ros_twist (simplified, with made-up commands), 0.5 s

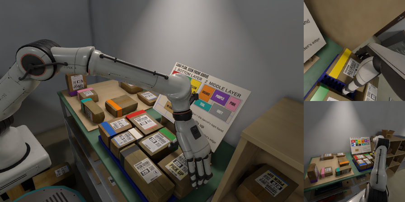R 501 -584 113, 0 18 -98, -16 -97 -18, 136, tips 21 -16 175, 30 148 177, 6 149 178, -18 150 173, -40 147 146. Base. Camera 67 -735 625, 68 53 -51, 65 -76 8

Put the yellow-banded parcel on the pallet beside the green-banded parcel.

twist: {linear: {x: 0.007, y: 0.043, z: 0.002}, angular: {x: 0.00, y: 0.00, z: 0.00}}
gripper: {position: 0.136}
thumb: {thumb_x: 0.000, thumb_y: 0.000, thumb_z: 0.000}
index: {index_x: 0.000, index_y: 0.000, index_z: 0.000}
middle: {middle_x: 0.000, middle_y: 0.000, middle_z: 0.000}
ring: {ring_x: 0.000, ring_y: 0.000, ring_z: -0.002}
little: {little_x: 0.000, little_y: 0.000, little_z: 0.000}
cmd_vel: {linear: {x: 0.000, y: 0.000}, angular: {z: 0.000}}
